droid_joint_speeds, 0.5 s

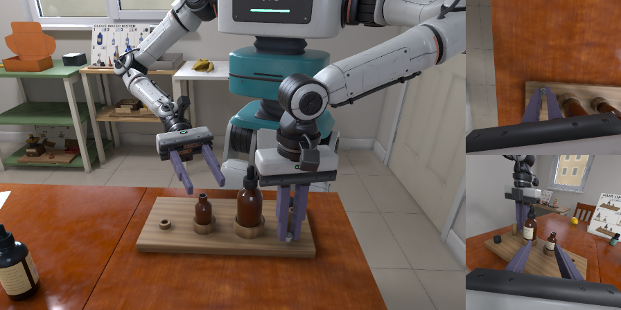R joints 25 48 -68 113 -29 -13 -108, 465 -21 82, 63 73 -27, 76 -65 0, 60. L joints 88 33 -109 87 -91 70 -92, 502 174 47, 0 0 -100, 55 -84 0, 15. Torso joints 358. Base. Camera 974 274 446, -81 -37 -45, -41 91 0

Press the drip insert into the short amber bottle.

[-0.02, -0.01, 0.02, -0.02, -0.02, 0.01, 0.00, 0.53, 0.20, -0.22, 0.13, -0.22, 0.22, 0.26, 1.03, 1.00, 0.006, 0.000, 0.000, 0.000]
